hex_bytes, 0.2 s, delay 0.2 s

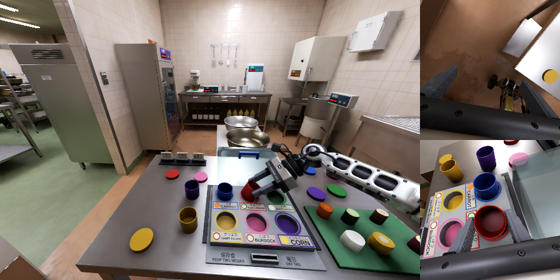R 154 362 363, -78 62 1, 5 5 100, 53. L -445 211 147, -5 99 14, 95 1 33, 110. Base. Camera 430, 0 45 89, 100 0 0

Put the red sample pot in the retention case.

8008008007FA7FD7FA629800800800800800800000800800800
